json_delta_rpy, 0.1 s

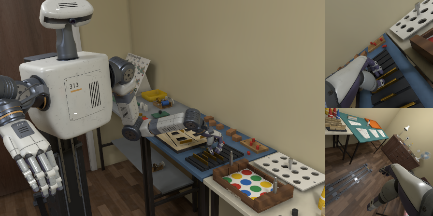R 445 -368 369, 0 0 -100, 100 0 0, 96, tips 15 -12 123, 21 106 124, 4 106 125, -13 107 122, -28 104 102. L 359 507 36, 2 6 -100, -31 -95 -6, 13, tips 15 -33 124, 24 -61 125, 6 -61 126, -10 -40 66, -21 -39 60. Base. Camera 1075 -665 751, -62 71 -34, 76 65 -5

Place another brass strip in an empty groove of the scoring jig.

{"left": {"position": {"x": -0.1, "y": -0.1, "z": -0.5}, "grip": 0.14}}
